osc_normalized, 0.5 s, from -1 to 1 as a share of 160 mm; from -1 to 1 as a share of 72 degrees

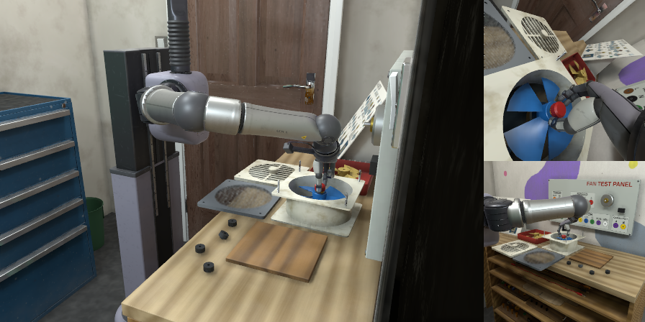R 531 -97 78, 0 -1 -100, -8 100 -1, 33, tips 13 17 104, 20 62 105, 5 63 105, -9 34 55. Base. Camera 717 -1015 463, -39 86 -33, 91 41 0

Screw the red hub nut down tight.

[0.002, 0.001, 0.001, -0.001, 0.003, 0.616, 0.17, 0.000, 0.000, 0.000, 0.000, 0.000, 0.000, 0.000, 0.000, 0.000, 0.000, 0.000, 0.000, 0.000, 0.000, 0.000]
